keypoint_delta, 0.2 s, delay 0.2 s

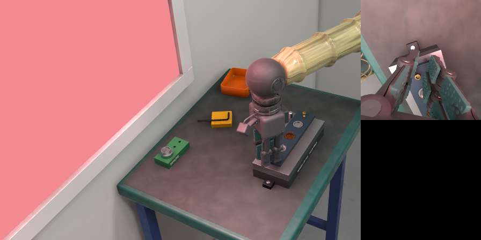R 104 858 900, 0 100 0, -33 0 94, 18. Camera 1746, -8 62 78, 99 13 0

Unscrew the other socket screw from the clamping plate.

R501500511474500499525500499
